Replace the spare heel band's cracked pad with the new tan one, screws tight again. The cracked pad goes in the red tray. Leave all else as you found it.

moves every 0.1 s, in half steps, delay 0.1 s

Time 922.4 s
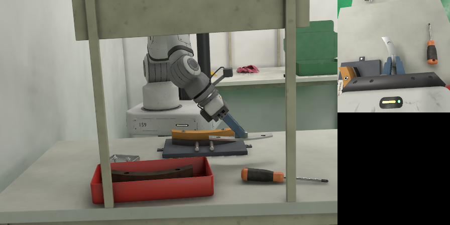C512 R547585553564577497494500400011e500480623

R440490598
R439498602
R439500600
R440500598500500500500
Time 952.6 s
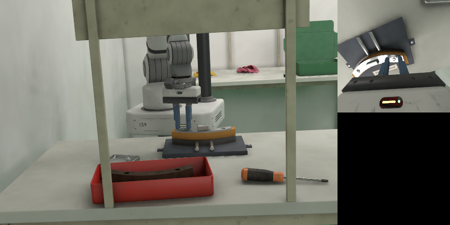C512 R509590593500600500404500528024e497460652

hold
R500498500500500500500
hold
hold
R500500500500500500476
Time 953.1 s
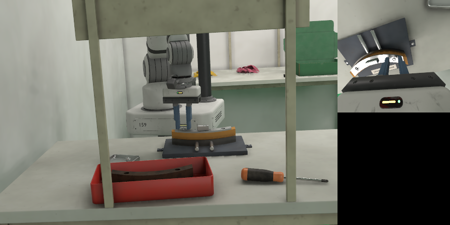C512 R509590593500600500403500525024e497460652

hold
hold
hold
hold
hold
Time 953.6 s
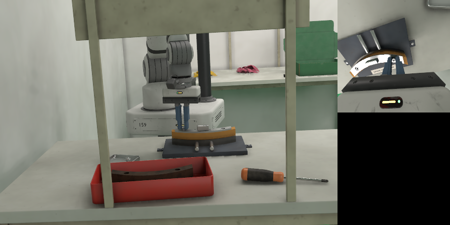C512 R509590593500600500403500525010e497460652

R502500500500508500500
R502500500500550500500
R502500500500596500500
R502500500500624500500
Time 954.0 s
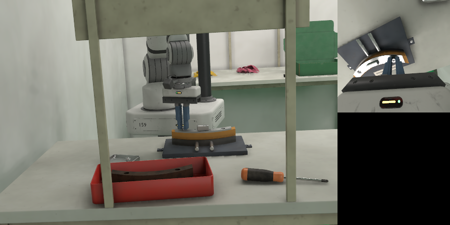C512 R509590593500600500411500545009e497460652

R502500500500630500500
R502500500500632500500
R502500500500632500500
R502500500500630502500
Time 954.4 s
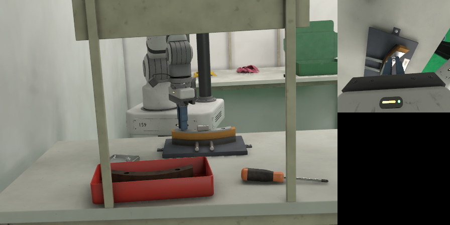C512 R509590593500600500478500598009e497460652

R502500500500630502500
R502500498498630502500
R502500498498632500500
R502500498498632500500
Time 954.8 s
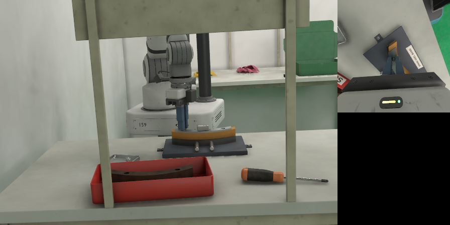C512 R509590593499600500562500578009e497460652

R502500498498632500500
R502500498498630500500
R502500498498630502500
R502500498500632502500
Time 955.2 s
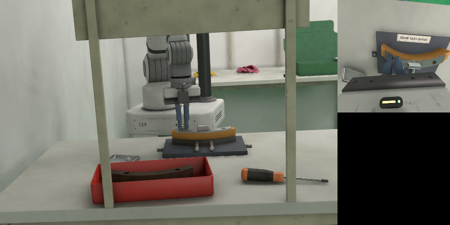C512 R509590593500600500600500500009e497460652

R500500498500632500500
R500500498498630500500
R500500498498630502500
R500500498498630502500
